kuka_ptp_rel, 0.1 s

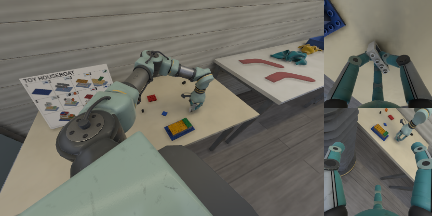R joints 47 58 -22 118 -89 100 -157, 385 -188 275, -4 82 -56, 100 3 -2, 142, tips 0 -82 147, 71 41 147, -71 41 147. L joints 88 40 -107 83 -114 85 99, 556 274 26, 0 0 -100, 16 99 0, 0, tips 0 9 146, 6 -4 145, -5 -3 146. Torso joints 283. Base. Camera 78 58 576, 44 49 -75, 75 -67 0

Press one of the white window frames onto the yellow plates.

L: PTP_REL {A1 0.67, A2 0.14, A3 0.00, A4 0.33, A5 0.13, A6 0.62, A7 -0.17}
L: GRIP(21.2)
